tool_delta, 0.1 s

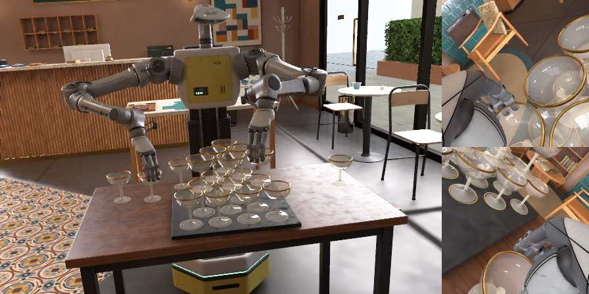R -305 499 1443, 0 100 0, 46 0 -89, 103, tips 9 -9 133, 25 110 135, 7 111 135, -11 111 131. L 100 378 1231, 0 100 0, 31 0 95, 81, tips 11 -3 134, 25 -99 136, 7 -101 135, -11 -98 131. Base. Camera 609, -2 27 96, 100 6 0

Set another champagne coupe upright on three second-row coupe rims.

R500500505500500500499t501501500i500500500m500500500r500500500 L500500502500500500485t498483500i499507500m500506500r501503501 B500500500
